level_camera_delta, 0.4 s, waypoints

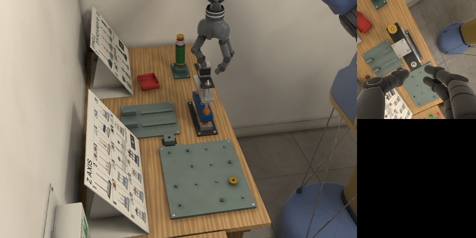R 116 683 1111, 0 100 0, 92 0 -39, 34, tips 0 -29 177, 15 28 178, -15 27 178. Base. Camera 976, 0 64 77, 100 0 0

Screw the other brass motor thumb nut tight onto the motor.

R529592377499525500501t500500500i500500500m500499500 B500500500
